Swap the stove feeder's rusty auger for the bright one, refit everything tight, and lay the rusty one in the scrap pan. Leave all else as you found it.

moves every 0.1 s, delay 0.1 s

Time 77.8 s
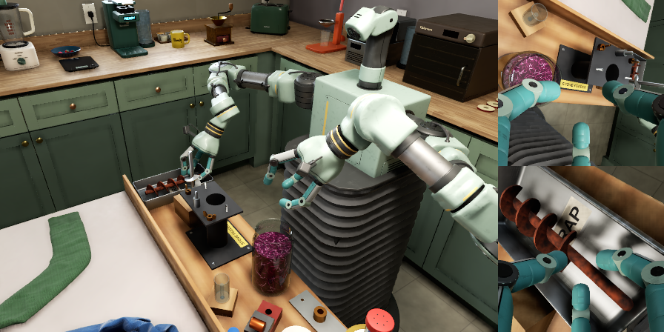C533 R450670505451582470570557542032t500476647i521512647m479512647e474617593 L515614405438576519423437506046t500531647i526485646m473484647e602601358

R501462501500499500500
R501459500501498499500
R500454500504496497500
R500450500507493495500
R499446500509490492500e494469487
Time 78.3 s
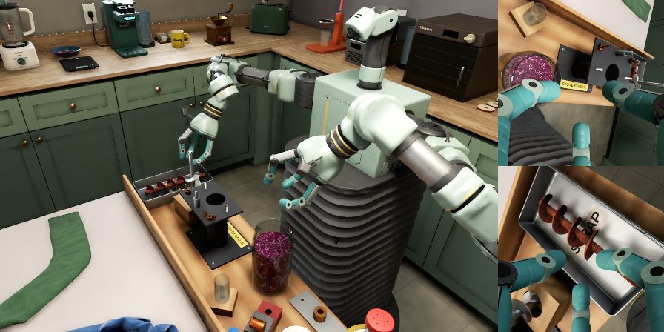C533 R450651505454584471570554546033t500475647i521512647m479512647e473609591 L515614405438576519423436506046t500531647i526485646m473484647e602601358

R499444499510488490500
R500444498511487490500
R502446495512486490500
R503452488512486490500
R505459478512487489500
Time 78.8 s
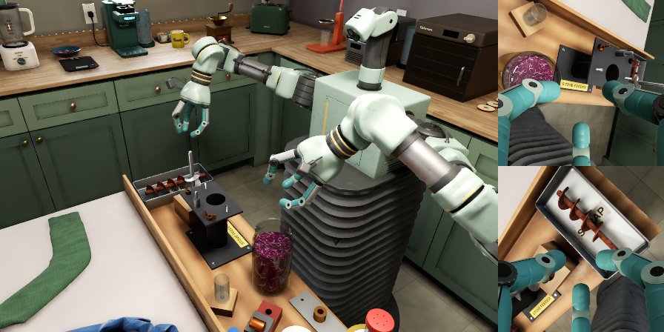C533 R450629505471593477566536565033t500475647i521512647m479512647e471596584 L515614405438576519423437506046t500531647i526485646m473484647e602602358

R508471464511487490500
R511481453510488491500
R513492445509489492500
R513498443509490493500
R513501444508491493500
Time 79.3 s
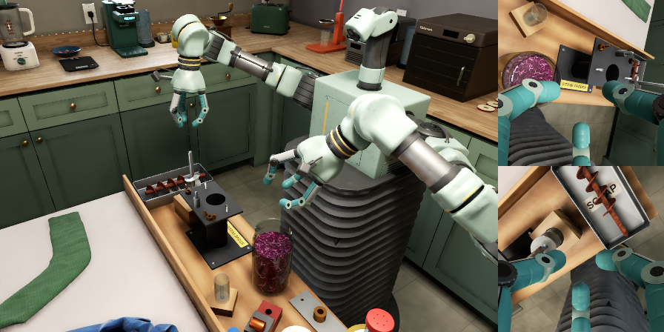C533 R454617488490599490556513582033t500475647i521512647m479512647e466581560 L515614404438576519423437506046t500531647i526485646m473484647e602602358

R512503450507492494500
R509508465504494495500
R505512481502497498500
R502510494
hold
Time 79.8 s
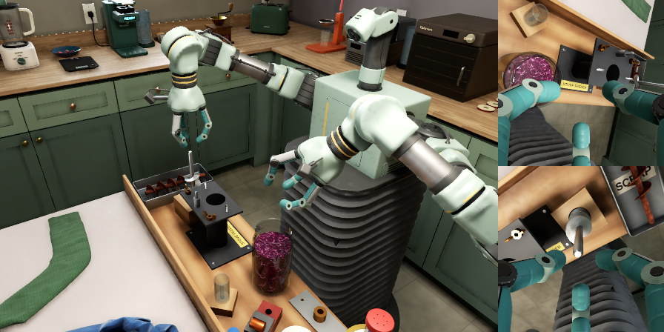C533 R459620467500600500546500589033t500475647i521512647m479512647e465578535 L515614404438576519423436505046t500531647i526485646m473484647e602602358

R500500501
hold
hold
R501505501t500503500i498498500m503499500
R500512502500499500500t500504499i494496498m506497498
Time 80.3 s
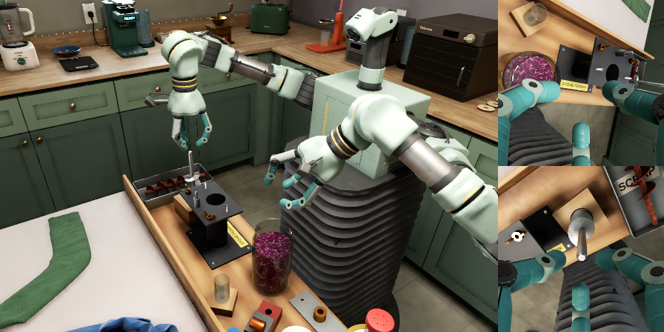C533 R459621467500600500547500589033t500476647i521512647m479512647e464579535 L515614404438576519423436505046t500531647i526485646m473484647e602602358

R500519502t500503500i498499500m502499500
R500523502t500505498i493496497m506496497
R501524501t500500501i501501501m499500501
R501524501
R501521501t500498501
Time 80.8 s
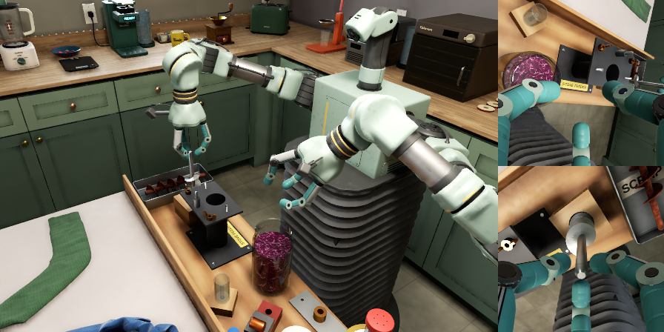C533 R458630467500600500546500589021t500481646i515509645m484509645e462584536 L515614404438576519423436505046t500531647i526485646m473484647e602602358

R501518502
R501511502
hold
hold
hold
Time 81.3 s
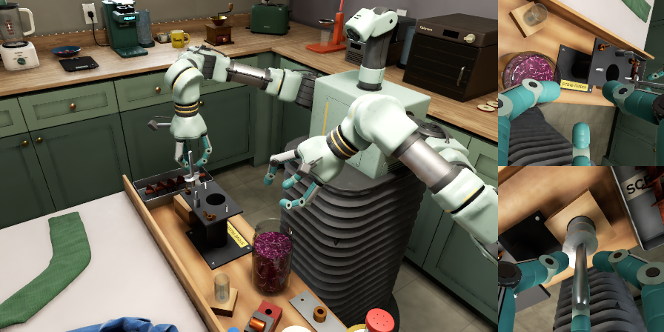C533 R458637467500600500546500589026t500479647i518510647m482510647e461589537 L515614404438576519423436505046t500531647i526485646m473484647e602602358

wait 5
R501498502t500505500i495497500m505497500
hold
Rt500505500i495497500m505497500
R501498501t500505500i495497500m505497500
Rt500505500i495497500m505497500
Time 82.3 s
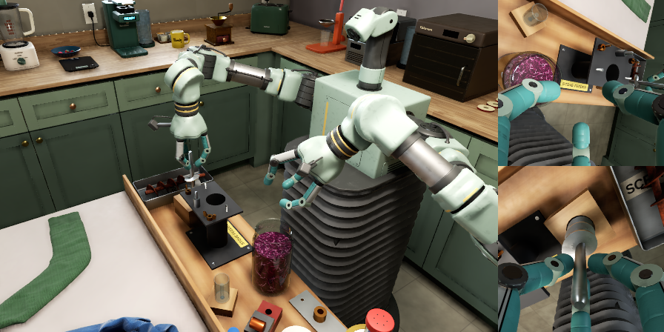C533 R459637467500600500546500589014t500485647i513507647m487507647e461589537 L515614404438576519423436505046t500531647i526485646m473484647e602602358

Rt500505500i495497500m505497500
Rt500501500i498499499m502499499
Rt500506496i491495494m509495494
Rt500512493i484491489m516491489
Rt500517490i479488485m521488485
Rt500516491m520489486
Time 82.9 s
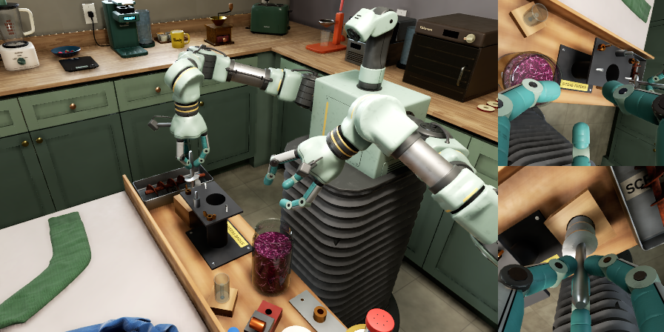C533 R459637467500600500546500589007t500488646i510506646m490505646e461589537 L515614404438576519423436505046t500531647i526485646m473484647e602602358

R501497501i480489487
R501491501t500515492m519489487
R501483501
R501470501
R501460501
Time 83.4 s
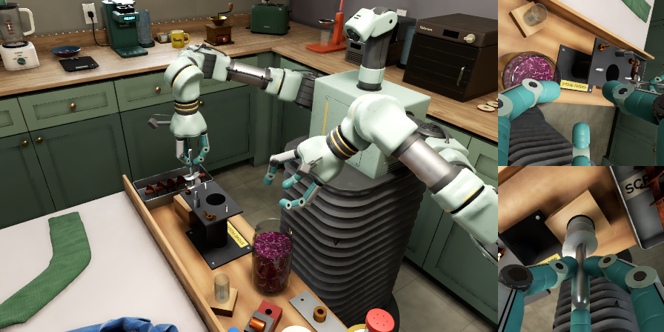C533 R459635467500600500546500589007t500488646i510506646m490505646e461588537 L515614404438576519423437505046t500531647i526485646m473484647e602602358

R501451501
R501447501
R501443501
R501440500
R505439494
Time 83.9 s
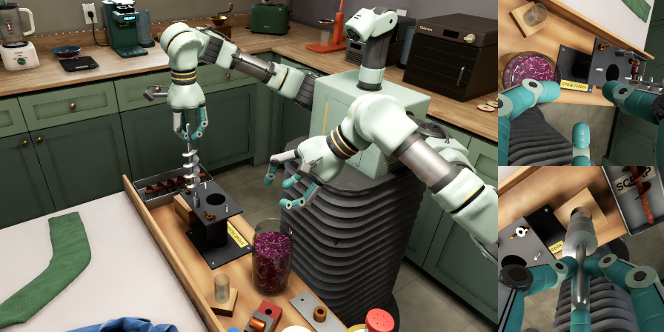C533 R459614467500600500546500589007t500488646i510506646m490505646e467573535 L515614404438576519423436505046t500531647i526485646m473484647e602601358

R510444486e523466473
R520459472500500500500
R527476460
R533490452
R534497450
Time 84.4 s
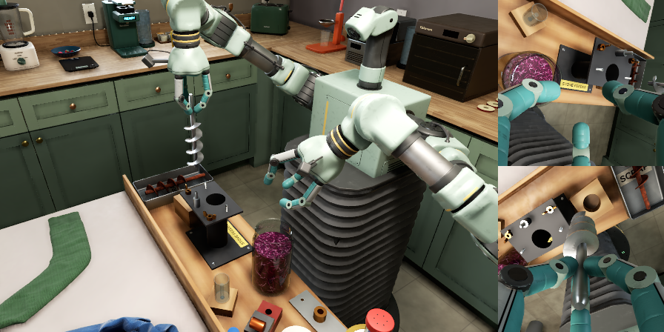C533 R466592456500600500546500589007t500488646i510506646m490505646e479558518 L515614404438576519423436505046t500531647i526485646m473484647e602601358

R532503454i481488487m520490487
R527509462
R517515477
R508518490
R502512500
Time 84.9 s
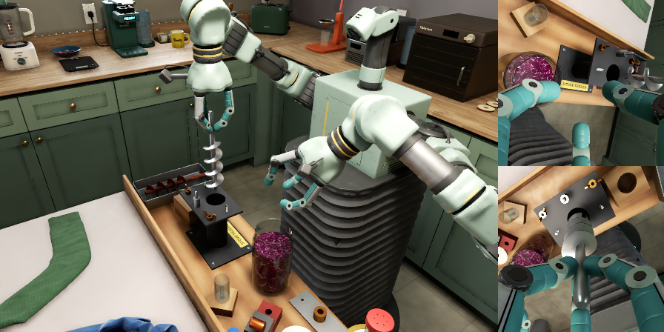C533 R477596437500600500546500589007t500488646i510506646m491505646e483560504 L515614404438576519423436505046t500531647i526485646m473484647e602601358

hold
hold
hold
R501498501
hold
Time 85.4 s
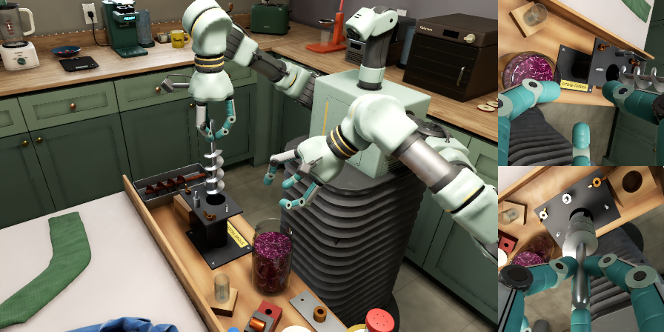C533 R478599437500600500546500589007t500488646i510506646m491505646e482563504 L515614404438576519423436505046t500531647i526485646m473484647e602601358

R500503502
R500507503500500499500
R500512503
R500514503
R501517502
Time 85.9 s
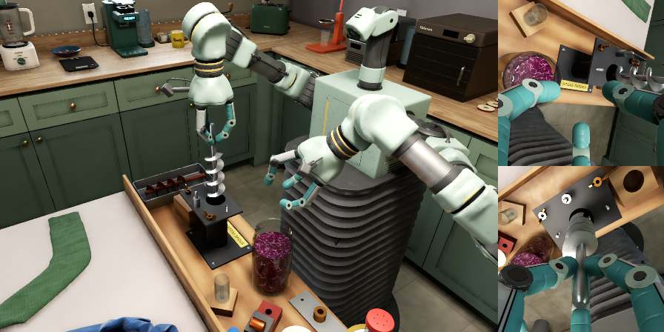C533 R477602437501600500546500589007t500488646i510506646m491505646e480564504 L515614404438576519423436505046t500531647i526485646m473484647e602601358

R501519502
R501522502
R501525502
R501530502e487526499
R501534502
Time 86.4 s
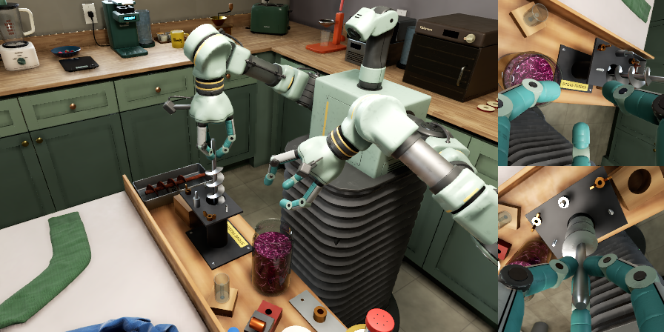C533 R477614437501600500546500589007t500488646i510506646m491505646e474574505 L515614404438576519423436505046t500531647i526485646m473484647e602601358

R500538502
R500538502
R501537502
R501533502
R501525502
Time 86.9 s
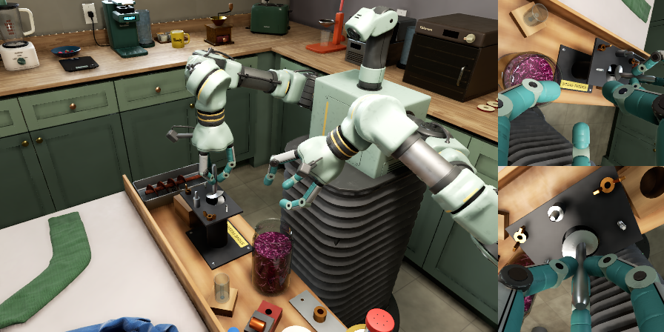C533 R477632437501600500546499589007t500488646i510506646m491505646e468587506 L515614404438576519423436505046t500531647i526485646m473484647e602601358

R501517502
R501508501499500500500
hold
hold
hold
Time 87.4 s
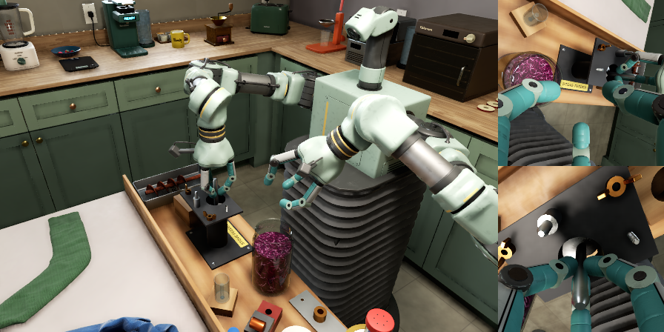C533 R477639437501600500546500589007t500488646i510506646m491505646e467590506 L515614404438576519423436505046t500531647i526485646m473484647e602601358

R500500502t500508496i490493494m510494494 L506500495497503495500
Rt500501500i499500500m501500500 L512501488495505491500
Rt500498500i501501500m499501500 L518502481493507486500
Rt500497500i502501500m498501500 L520503478492509484500
Rt500496499i503501499m497502499 L521504477491509482500
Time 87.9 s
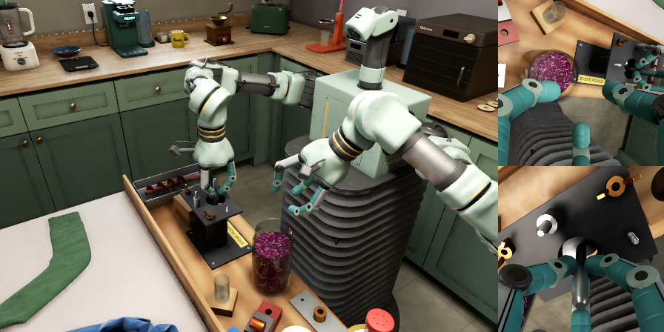C533 R477639437501600499546500589010t500486646i511507647m489506647e467590507 L520615399449584517417447515046t500531647i526485646m473484647e603599359

Rt500492500i508504500m492505500 L522504477491510482500
Rt500491500i509505500m491505500 L522505477491509482500
R501497502 L522507477490509482500
R501489501 L522512477490509482500
R501478501i501501500 L521519478491510482500
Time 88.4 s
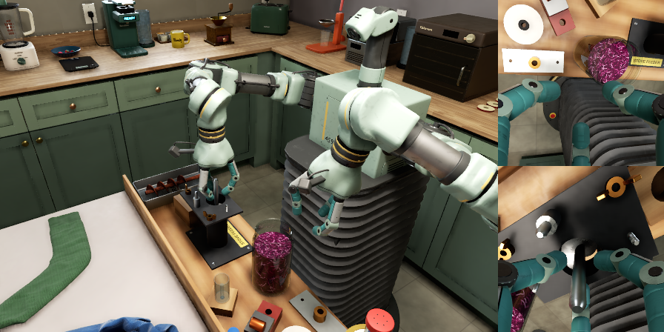C533 R477639437501600500546500589030t500476646i520511646m480511646e467591507 L531619387478597510409476534046t500531647i526485646m473484647e604591360

R501466501 L519532480492509484500
R501459503 L516545483493507486500
R498458511496499501500 L511555489495504491500
R495463523491498502500 L506560495497502496500
R490474538485497503500e481505553 L502560500
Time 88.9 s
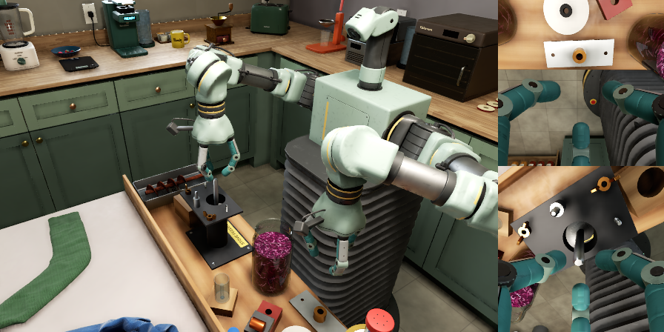C533 R477623439500600497545503589032t500476646i521512646m479512646e470581508 L538638378500600501411499545046t500531647i526485646m473484647e605592360

R486484549482496504500 L500556503
R484491554480495504500 L499545503
R485493555479495504500 L500532502
R486493554479495504500 L501517501
R486493553479495505500
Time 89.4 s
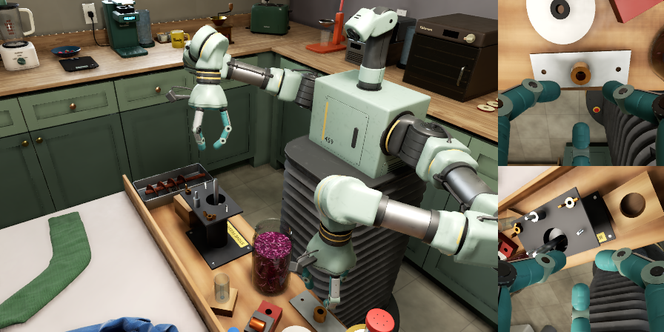C533 R471617460495594467538533587032t500476646i521512646m479512646e461587539 L538660378500600500411500546046t500531647i526485646m473484647e606605358

R486493553479495505500 L501500501
R486494551480496504500
R488495543484496503500
R491496532488497503500
R496497518
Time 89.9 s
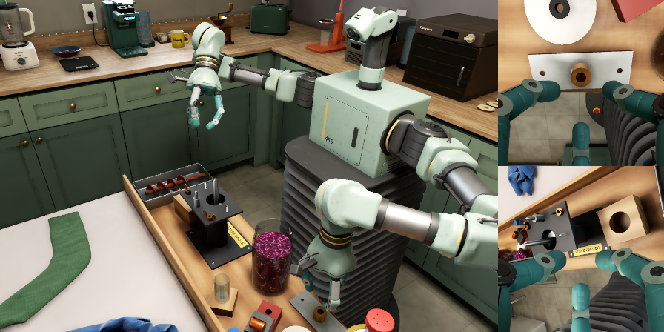C533 R464614482492579439529560575032t500476646i521512646m479512646e465602575 L539661378500600500411500546046t500531647i526485646m473484647e606606358

R499498507
hold
hold
hold
L500505501500499500500t500497500i498501501m503502500
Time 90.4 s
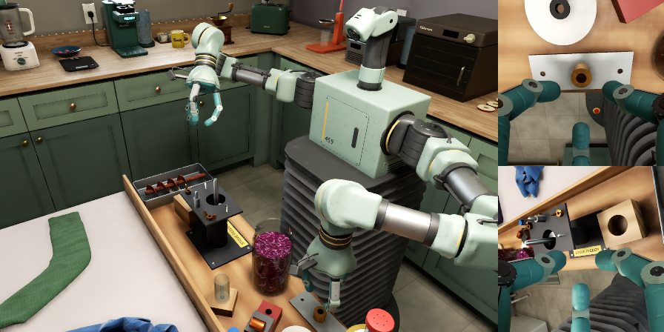C533 R464614484492577437527563573032t500476646i521512646m479512646e468605582 L539661378500600500411500546046t500531647i526485646m473484647e606606358

L500512500500498500500t500496499i496502499m506503498
L500520500500497500500t500497500i498501500m503502500
L500523500500497500500t500494499i493504498m507504498
L501525500t500501500i501500500m499500500
L501524500t500501500i501499500m499499500
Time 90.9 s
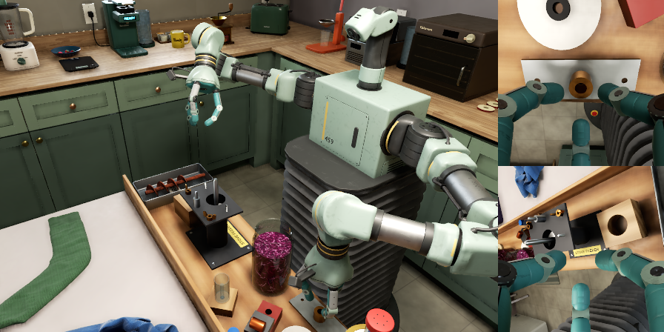C533 R464614484492577437527563573032t500476646i521512646m479512646e468605582 L538669378500600500409500542034t500525646i522488646m479488646e606609358

R501499501499500500500 L501521500i502498501m497498501
L501518501i501499501
L500511501
hold
hold
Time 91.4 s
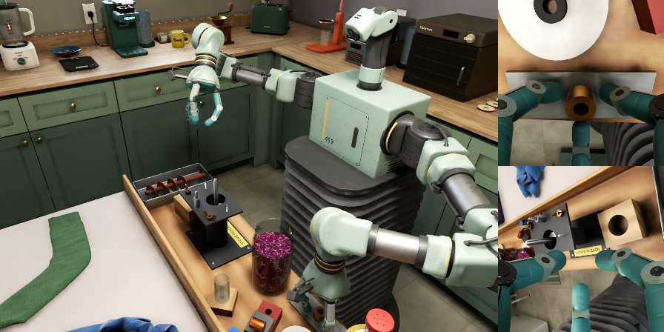C533 R464614484492576436527563572032t500476646i521512646m479512646e468605582 L538678378500600500409500542039t500527646i524486647m476486646e605614358

hold
L501498500t500497500i496502500m503502500
Lt500496500i496503500m504502500
Lt500496500i496503500m504502500
L501498501t500496500i496503500m504502500
Lt500496500i495503500m504503500
Lt500496500m504503500
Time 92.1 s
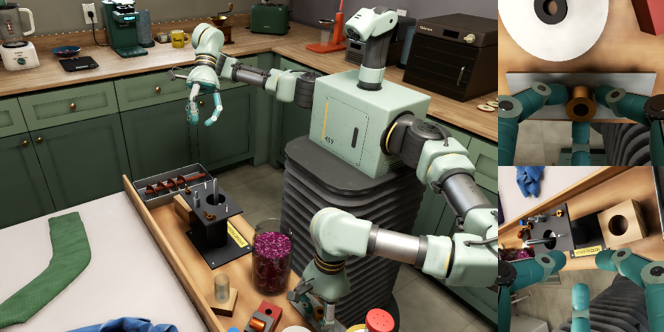C533 R464614484492576436527563572032t500476646i521512646m479512646e468605582 L538677378500600500409500542028t500522646i519489647m481489647e605614358

Lt500496500i495503500m500501500
Lt500496500i499500499
Lt500494497i489506495m511506495
Lt500488493i482510489m520511489
Lt500488494m519510490
Lt500487494i481511489m520511489
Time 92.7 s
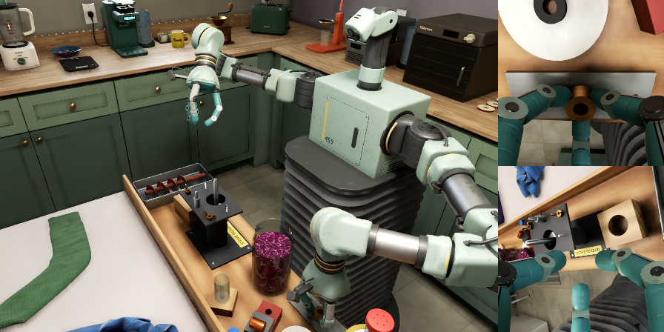C533 R464614484492576436527563572032t500476646i521512646m479512646e468605582 L538677378500600500409500542021t500518646i516491646m483491646e605614358

Lt500487494
L501497500
L501489500t500486493i480511488
L501478500
L501461501t500484492i477512486m522512487
L500446501t500482491i475514484m524513485
L500436501t500481489i474515482m526514483
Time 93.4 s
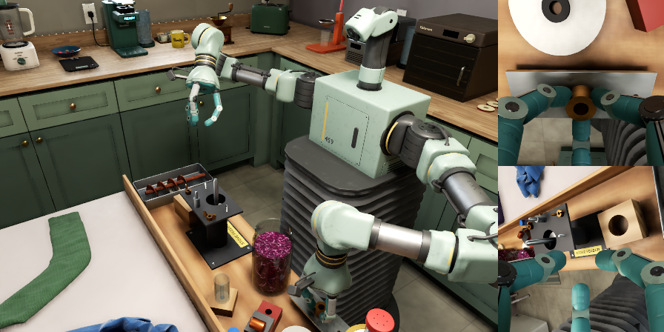C533 R464614484492577436527563572032t500476646i521512646m479512646e468605582 L538671378500600500409500542021t500518646i516491646m484491646e606611358

L500432501
L501432501t500481490
L501432501
L499433503
L495435507
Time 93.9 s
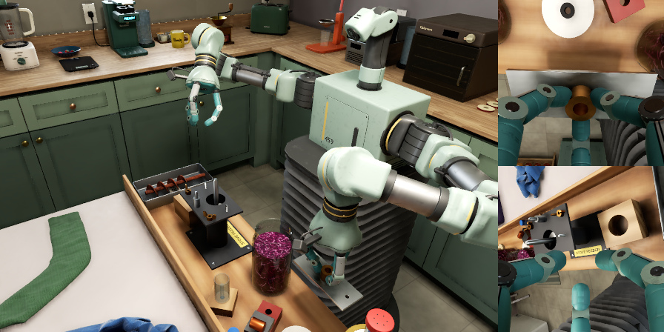C533 R464614484492576436527563572032t500476646i521512646m479512646e468605582 L538638378500600500409500542021t500518645i516491646m484491646e604592360

L485442517500501500500
L473452528
L463469537
L457484543500501500500
L454494545
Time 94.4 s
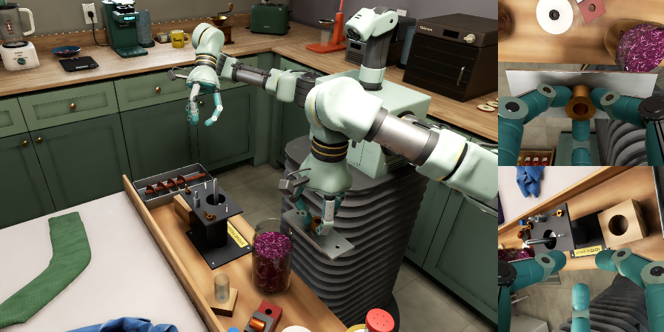C533 R464614484492576436527563572032t500476646i521512646m479512646e468605582 L529617387500600500410500543021t500518645i516491646m484491646e593580365

L453497546500501500500
L454498546
L455498547500501500500
L455498546
L455498546500501501500
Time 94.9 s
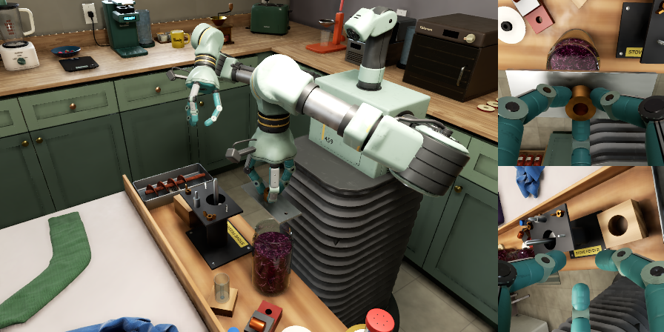C533 R463614485492576436527563572032t500476646i521512646m479512646e468605582 L505616410501600500410501545021t500518645i516491646m484491646e562576379

L454498545
L455498545500501501500
L456499543
L461501540
L473508528
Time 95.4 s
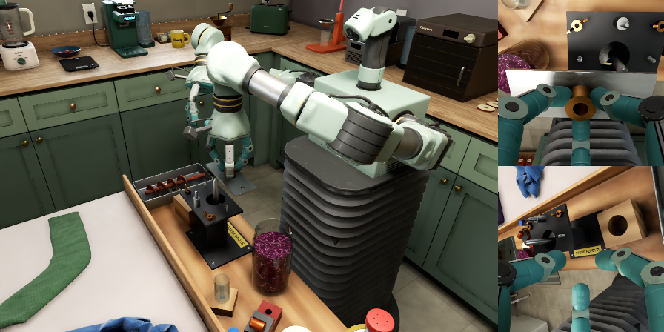C533 R463614485492576436527563572032t500476646i521512646m479512646e468605582 L484617431501600500411501546021t500518645i516491646m484491646e541574399

L486514515
L497512504
hold
hold
hold
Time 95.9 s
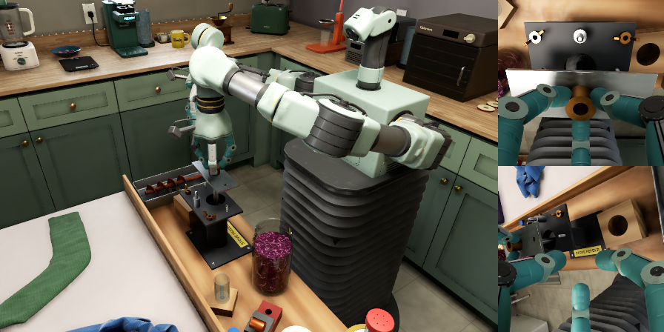C533 R463614485492576436527563572032t500476646i521512646m479512646e468605582 L478621437500600500411500546021t500518645i516491646m484491646e537577402

Li473514482
L502499500
L502502499499500500500e496507500
L503506499499499499500e496508500
L503508500
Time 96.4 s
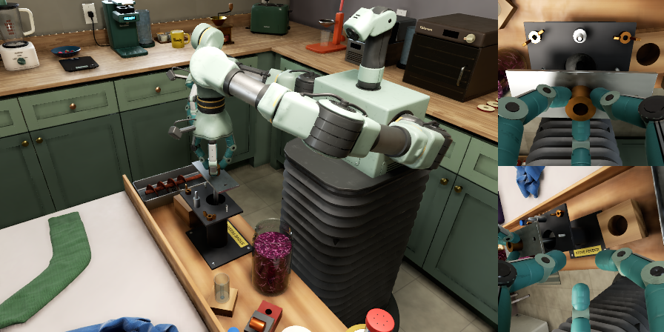C533 R463614485492576436527563572032t500476646i521512646m479512646e468605582 L478622437500600500411501546020t500518645i516491646m484491646e537578402

L502509500499499500500
L502512500
R502498500 L501515500
L501517500
L501518500
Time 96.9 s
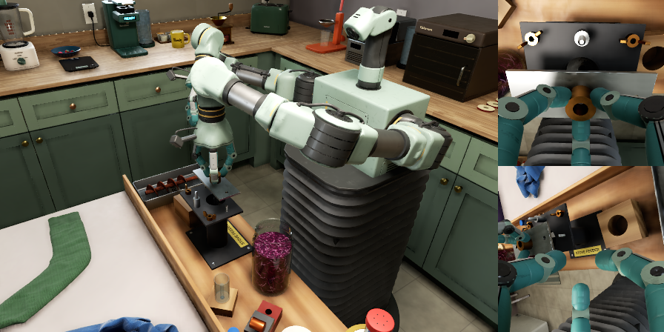C533 R463614485492576436527563572032t500476646i521512646m479512646e468605582 L478629437501600498410502545020t500518645i516491646m484491646e536583400

L501516499
L502512499
L502508500
L502506500
L502506500
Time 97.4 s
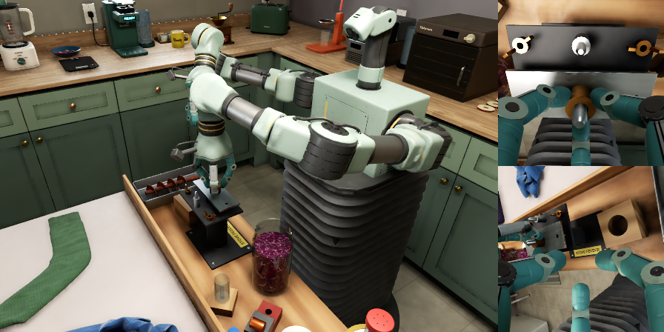C533 R463614485492576436527563572032t500476646i521512646m479512646e468605582 L478636437501600498410502545020t500518645i516491646m484491646e535588399

L502507500
L502507500
L501506500
L502503500
L502500500
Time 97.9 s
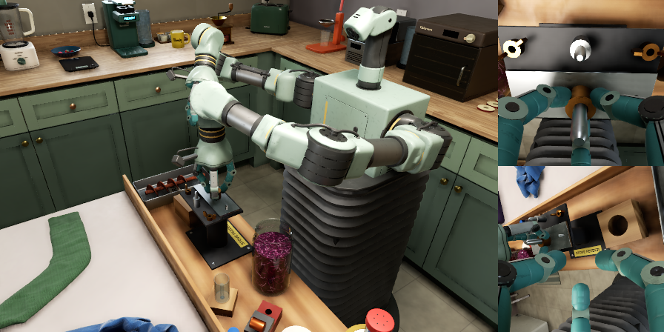C533 R463614485492576436527563572032t500476646i521512646m479512646e468605582 L478640437501600498410502544020t500518645i516491646m484491646e535590398

hold
hold
Rt500504500i497498500m503498500 L501500500t500490496i486508493m514507493
R501498499 Lt500501500i499500500m501500500
Rt500499500i499500500m501500500 Lt500502500i501499500m499499500
R501498499500499500500t500506498i491495496m509495496 L502499499t500503500i502499500m498499500
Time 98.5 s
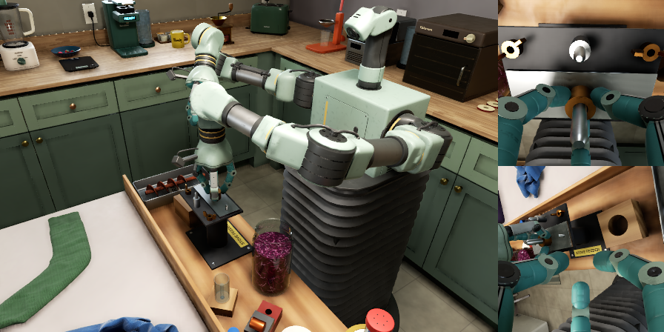C533 R463613485492576436527563572026t500479646i518511646m482510646e468605582 L478640437501600498410501544024t500520646i517490647m483490647e535590398

R500501496500494503500t500501500i499499500m501500500 L502492499m498499500
R498504492500488506500t500506498i493496497m507496497 L502483499
R497506488501483508500t500511495i487492493m513492493 L501472500
R496505487501481509500t500501500i498499500m502499500 L501467500i502499500
R496505488500481509500t500495503i507504504m494504504 L502466499500502501500t500501501m499499500
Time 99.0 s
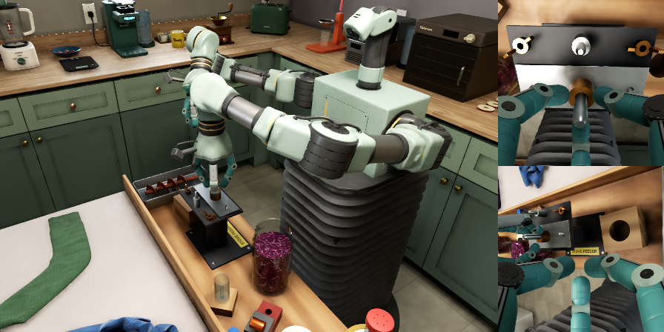C533 R462616481498577436507564576003t500488642i507504641m493504641e467606579 L477632437501600498410502545028t500521646i519489647m481489647e536584400

R496505488500481509500i510506505m490506505 L503470496500504502500t500502501i502499500
R497505488500481509500 L504480492500510505500i501499500
R497505488500481509500 L504490488500515508500m499500500e510502485
R497505488500481510500 L504498485500518509500t500501500
R496505488501481510500 L504501485500519510500
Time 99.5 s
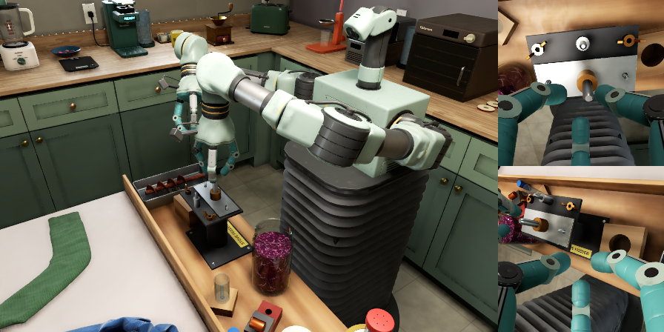C533 R460618476506577436478563574023t500480647i517510646m483510646e465607575 L478624434493600498418495557031t500523647i520488647m480488647e539580398

R496504488501481509500 L505502485499519510500
R496504488500481509500 L505501486499519510500
R497505489500481509500 L505501486499519510500
R497505489500480510500 L504501486500519509500
R497504489500480510500 L504501486500519510500
